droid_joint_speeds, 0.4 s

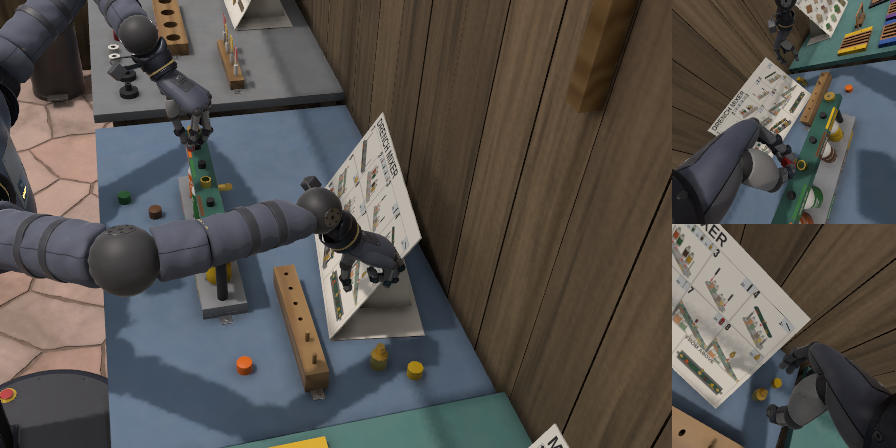R joints 114 46 -123 73 -84 47 -154, 693 -344 201, -1 0 -100, 100 3 -1, 56, tips 15 12 124, 23 82 126, 7 82 126, -10 40 66, -21 39 59. L joints 123 42 -101 123 91 -58 47, 444 49 280, 0 -2 -100, -77 64 -1, 5, tips 15 -34 124, 24 -52 126, 7 -58 125, -10 -42 56, -22 -41 51. Torso joints 667. Base. Camera 315 -1221 1129, 26 72 -64, 96 -29 5

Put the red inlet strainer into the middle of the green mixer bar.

[-0.56, -0.12, 0.10, -0.50, 0.10, -0.35, -0.30, 0.41, 0.000, 0.000, 0.000, 0.000, 0.000, 0.000, 0.000, 0.000, 0.000, 0.000, 0.000, 0.000, 0.000, 0.000, 0.000, -0.27, -0.07, -0.14, -0.07, -0.37, 0.17, 0.07, 1.00, 0.000, 0.000, 0.000, 0.000, 0.000, 0.000, 0.000, 0.000, 0.000, 0.000, 0.000, 0.000, 0.000, 0.000, 0.000, 0.000, 0.000, 0.000, 0.000]
